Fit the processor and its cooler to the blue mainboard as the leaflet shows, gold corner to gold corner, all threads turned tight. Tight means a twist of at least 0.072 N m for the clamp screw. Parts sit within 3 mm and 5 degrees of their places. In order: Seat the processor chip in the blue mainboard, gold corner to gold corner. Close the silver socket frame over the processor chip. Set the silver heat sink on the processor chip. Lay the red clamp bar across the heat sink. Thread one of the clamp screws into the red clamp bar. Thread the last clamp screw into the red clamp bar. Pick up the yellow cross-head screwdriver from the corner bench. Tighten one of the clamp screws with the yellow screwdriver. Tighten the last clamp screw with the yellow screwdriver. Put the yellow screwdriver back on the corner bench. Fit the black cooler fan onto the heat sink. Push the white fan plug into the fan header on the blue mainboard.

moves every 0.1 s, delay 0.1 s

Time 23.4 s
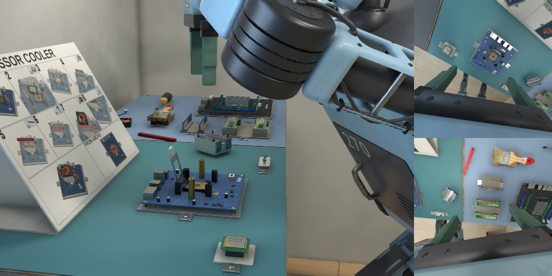C516 R496523562501600500481500598110e570482578 L496529437500600500481500598110e517509371

hold
B499499501
B497495504
B494489508
B490484512
B487479516
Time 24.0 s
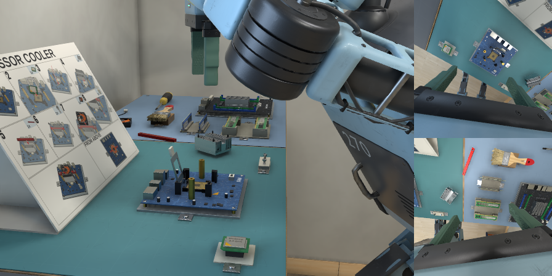C516 R496523563501600500480500598110e569482580 L497529437500600500480500598110e518509372

B485474519
B483470522
B481468524
B479466526
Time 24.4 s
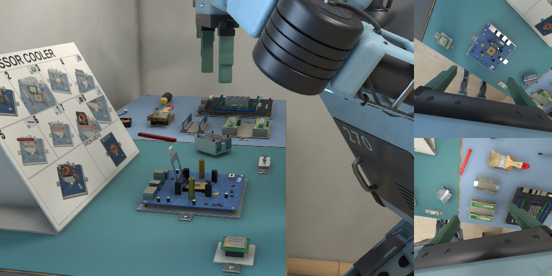C516 R494523569501600500475500597110e567482589 L502529444500600500475500597110e527509380

B479464528
B478462529
B478462528
B478463527
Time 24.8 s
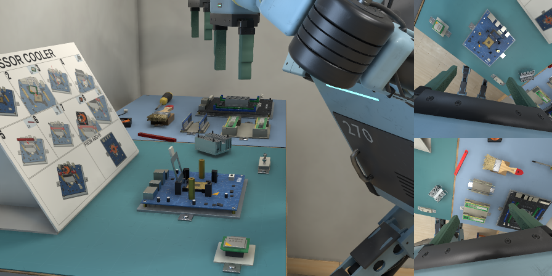C516 R491523577501600500467500594110e562482603 L509529453500600500467500594110e539509391

B480465526
B481467525
B483471523
B485474520
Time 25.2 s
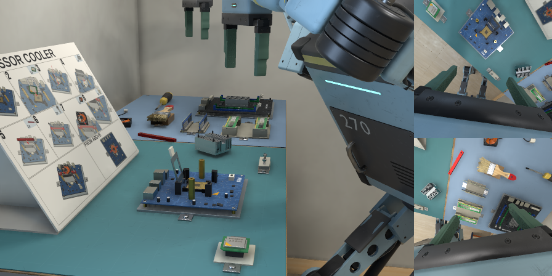C516 R487523585501600500460500592110e556482616 L515529462500600500460500591110e550509403

B487479516
B490483512
B493489508
B496494505
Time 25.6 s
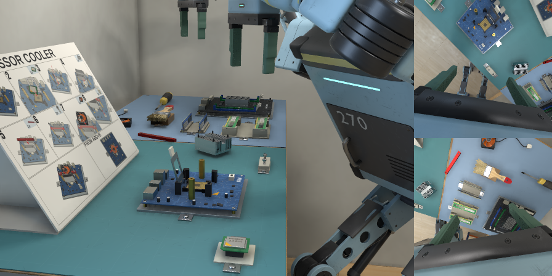C516 R485523589501600500455500589110e551482624 L519529469500600500455500589110e557509411

hold
hold
hold
hold
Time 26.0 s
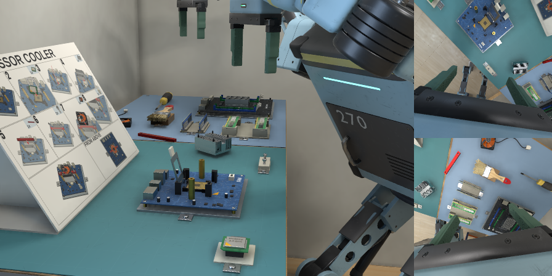C516 R484523590501600500454500589110e550482625 L519529469500600500454500589110e558509412

hold
L499503493500502500500e505498493
L497508483500504500500e511496485
L495514469500506500500e519492476
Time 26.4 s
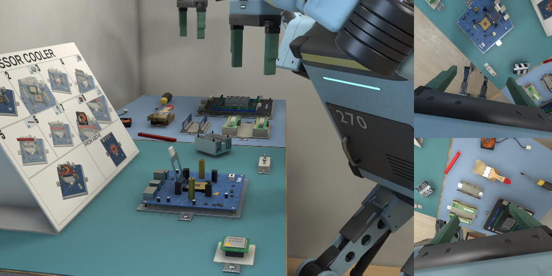C516 R484523590501600500454500589110e551482625 L519530467500600500456500590110e558509411

L494519458500508500500e525492470
L493521451500510500500e527493470
L492523449500511500460e525500472
L492523448500512500460e521509474
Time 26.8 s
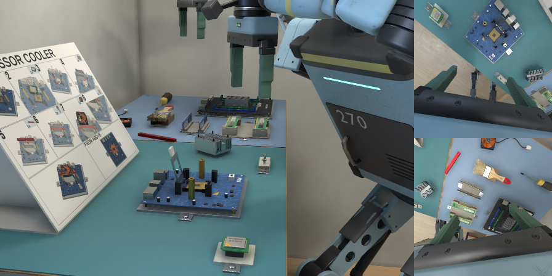C516 R484523590501600500454500589110e550482626 L516538449500600500468500595109e568506400

L492524448500511500460
L492524448500511500460
L492524448499511500464
L492523449499511500500
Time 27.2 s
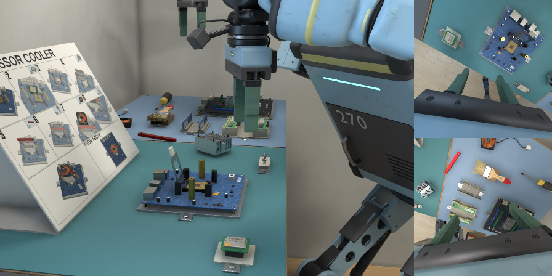C516 R484523590501600500454500589110e550482626 L513548427500600501484499599053e576513389

L492524449500511500500
L493527453500512500500e510515489
L494532457499512500500e508514491
L495537466499511500500e507517493
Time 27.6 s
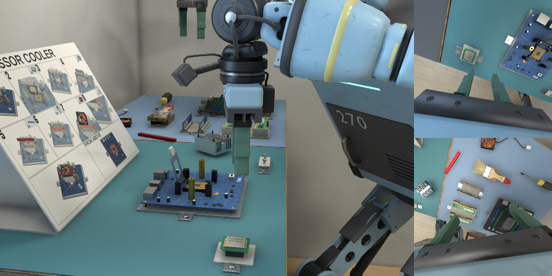C516 R484523590501600500454500589110e550482625 L510560406500600500501500600038e581520383

L496539475500510501500e506520493
L497533484500507501500e505515495
L499522491499505500500
L499510496
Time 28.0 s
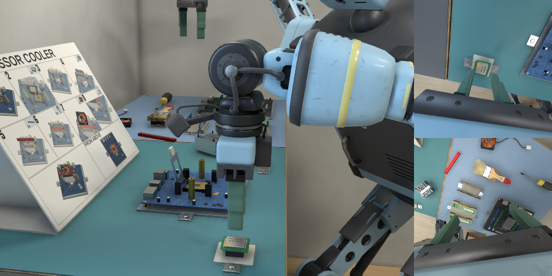C516 R484523590501600500454500589110e550482625 L509575396500600500514500599038e584527381

L500503499
hold
hold
L500503500
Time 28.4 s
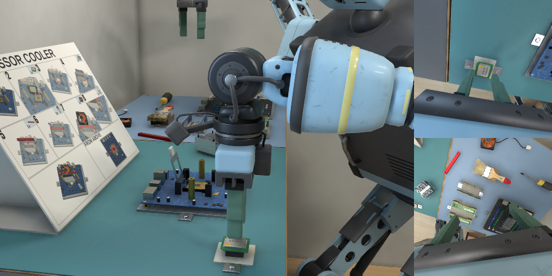C516 R484523590501600500454500589110e550482625 L508576396500600500515500599038e584529381

L500507501
L500511501501500500500
L500513501
L500510500
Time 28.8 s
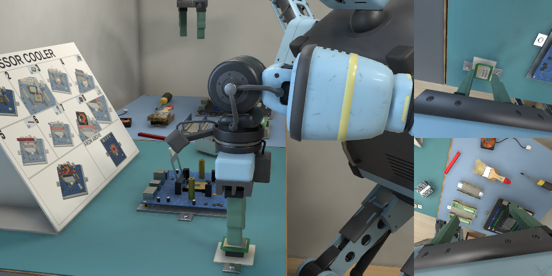C516 R484523590501600500454500589110e550482625 L508580396500600500515500599038e584530380

L500506500
L500503500
hold
hold
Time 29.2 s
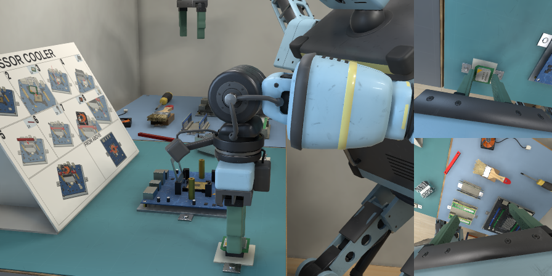C516 R484523590501600500454500589110e550482625 L508582396500600500515500599038e584532380

L500500500500500500484
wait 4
L500500500500500500494
hold
hold
L500494501500498500500
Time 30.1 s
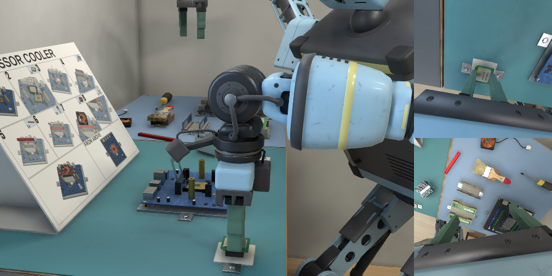C516 R484523590501600500454500589110e550482625 L508582396500600500515500599028e584532380

L499486504500495500500
L496475512500487500500
L493469521500477500500
Re500500500 L490471534499466500500e483482514
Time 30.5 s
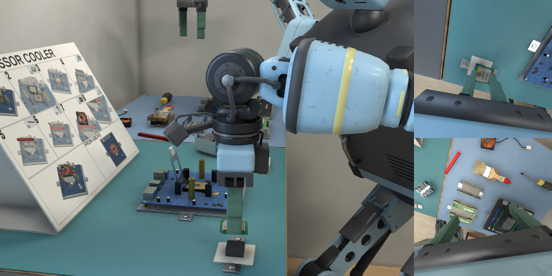C516 R484523590501600500454500589110e550482625 L507575399500600500501500600028e583529381

L487480545499459500500e478483518
L485489554500456500500
L484495557500455501500
L483497558500455501500
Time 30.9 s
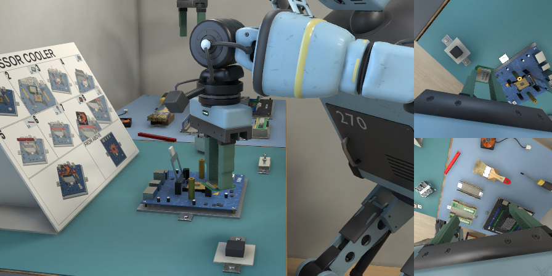C516 R484523590501600500454500589110e550482625 L502567419500600500444501583028e574523388

L483498558500456501500e472493532
L485501554501459500500e475493532
L487505548500463500500
L491515533500474500500
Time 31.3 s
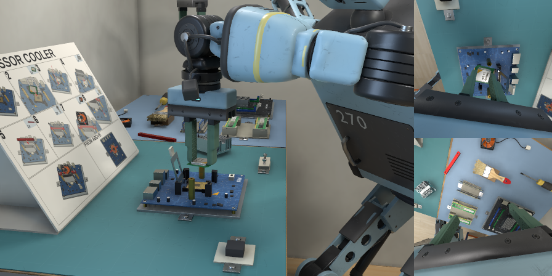C516 R484523590501600500454500589110e551482625 L495567443501600500406501535028e561520402

L494521518500485501500
L498520507501493501500
L500515502
L500508499500500500500
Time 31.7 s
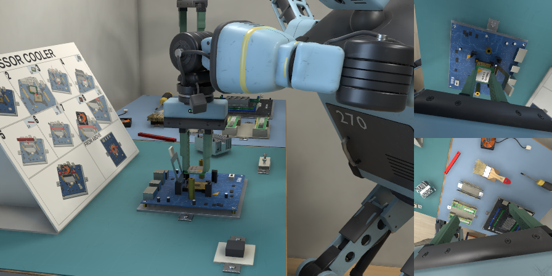C516 R484523590501600500454500589110e550482625 L493575450500600500401500515028e557523408

hold
L500500500
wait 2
L500501500
L500502500
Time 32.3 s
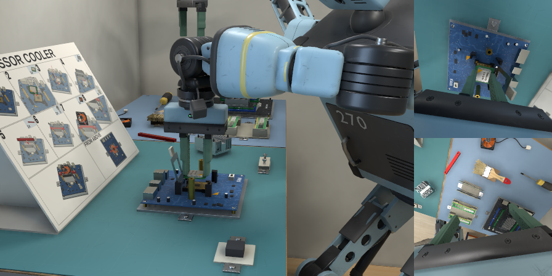C516 R484523590501600500454500589110e550482625 L493576450500600500401500515028e557525407

L501504500
L501505500
L501505500
L501505500
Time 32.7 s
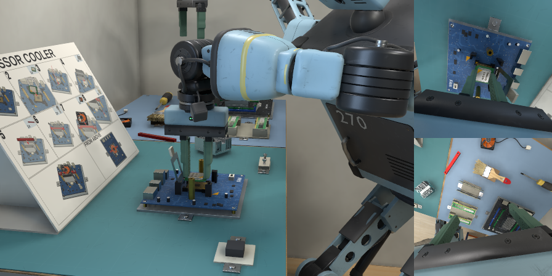C516 R484523590501600500454500589110e550482625 L493578450500600500401500515028e557526407

L500505500
L500505500
L500505500
L500504500
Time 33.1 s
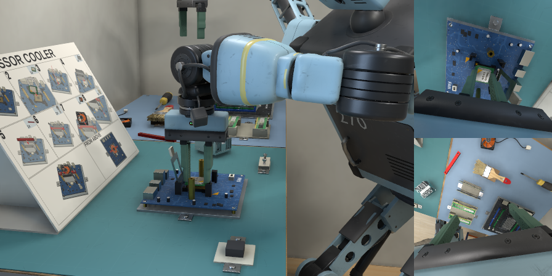C516 R484523590501600500454500589110e550482625 L493580450500600500401500515028e557527407

L500502500
L500501500500500500510
L500501500500500500506
hold
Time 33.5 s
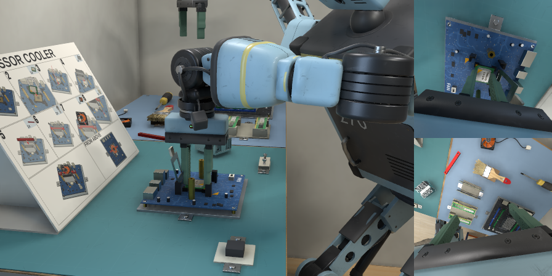C516 R484523590501600500454500589110e550482625 L493581450500600500401500515029e557527407

hold
hold
hold
L500496500
L500492500
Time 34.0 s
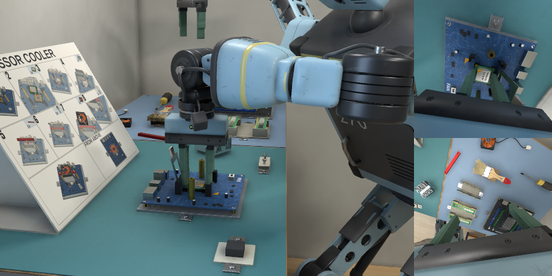C516 R484523590501600500454500589110e550482625 L493581450500600500401500515034e557528407

L501483500e501488501
L501474500
L499466500
L496465500
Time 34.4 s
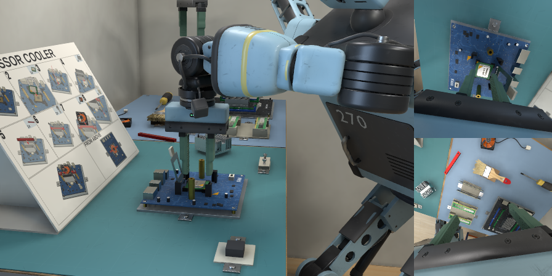C516 R484523590501600500454500589110e551482626 L493574450500600500401500515034e557523407

L487469502
L480479503
L479493504
L482504503
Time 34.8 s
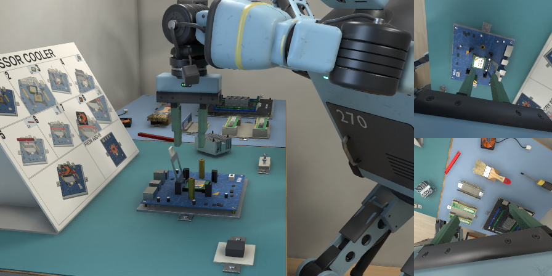C516 R484523590501600500454500589110e550482626 L488562451500600500401500515034e554518413

L495510500
L508509498
L519505496e511499479
L526506495e513499476
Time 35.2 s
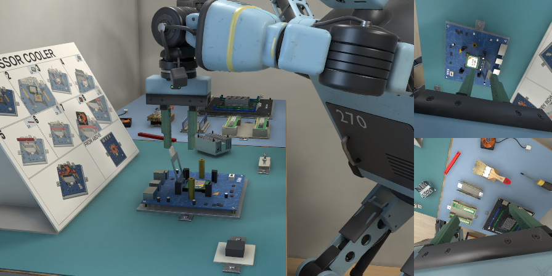C516 R484523590501600500454500589110e550482626 L485563451500600500401500515034e553519415

L528511495e514503475
L527516495e514504477
L524521496e512507480
L521525496
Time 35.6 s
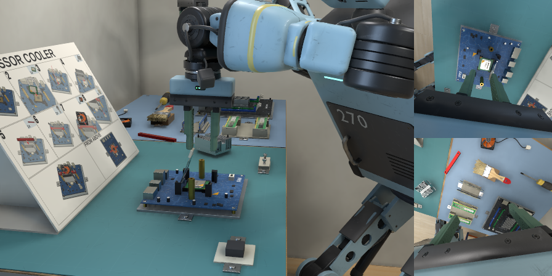C516 R484523590500600500454500589110e551482626 L496564450498600500401498515033e560518405

L516524497
L515520498
L511516499
L506513499
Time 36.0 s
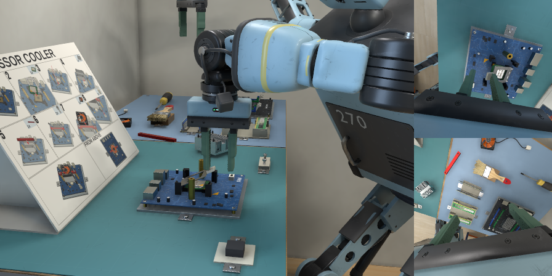C516 R484523590501600500454500589110e550482626 L504574449500600500401500515034e563523399

L503510499
L502508499
L501505500
L500503500
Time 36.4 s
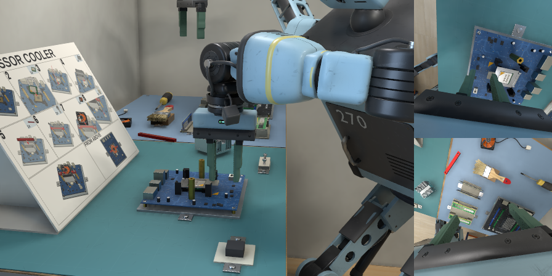C516 R484523590501600500454500589110e550482626 L506578448500600500401500515034e564525397

hold
hold
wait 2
R501502501499500500500 L500500500
R501505502498499499500
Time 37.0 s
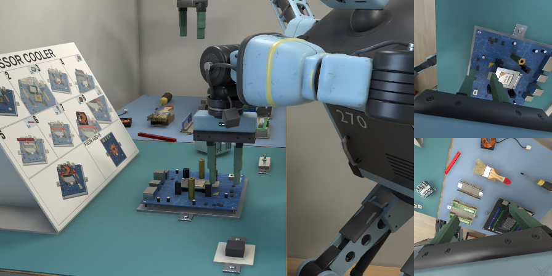C516 R484523590501600500454500589110e550482626 L506579448500600500401500515034e564526397

R502509504496497498500
R503513505494496498500
R504517504492495498500e498525517
R504521501491494497500e496530518
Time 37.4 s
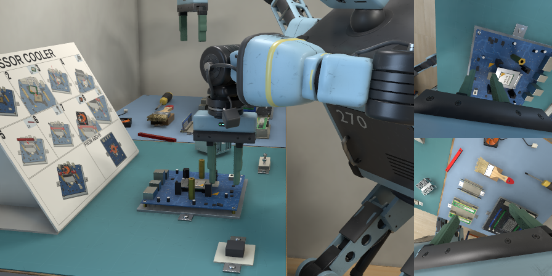C516 R485527591503600494451506587110e551486629 L506579448500600500401500515034e564526397

R504524498490492497500e493533518
R504526494489490497500e491535517
R504527489489487497500e487539515
R503529483488485497500e483542512
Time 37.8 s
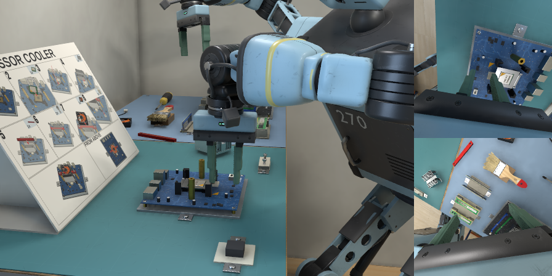C516 R487537590509598480442521579110e548500637 L506579448500600500401500515034e564526397

R503528476488483497500e479543508
R503525470488480498500e474542503
R504522464489478500500e469540497
R505518459490477501500e466537492
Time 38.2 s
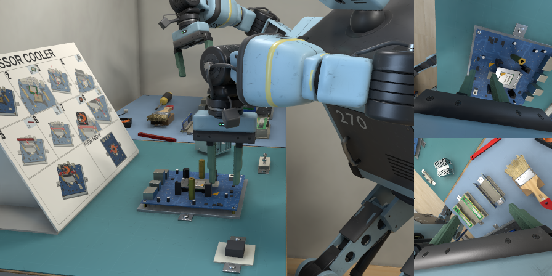C516 R488549580520592467426536556110e539519640 L506579448500600500401500515034e564526397

R506514457491476501500e464532487
R508510456492475502500e463526482
R510506455494474503500
R512503457495475505500e463516476
